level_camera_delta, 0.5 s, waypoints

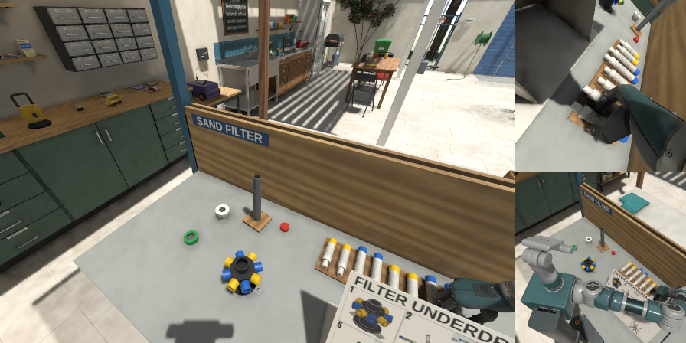R 537 641 197, 12 99 -8, -85 15 50, 30, tips 15 24 124, 24 69 125, 6 69 125, -10 40 66, -22 39 60. Base. Camera 684, 0 61 79, 100 0 0

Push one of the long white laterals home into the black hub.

R500512499501499499501t500499500i500500500m501503501r500500500l500500499
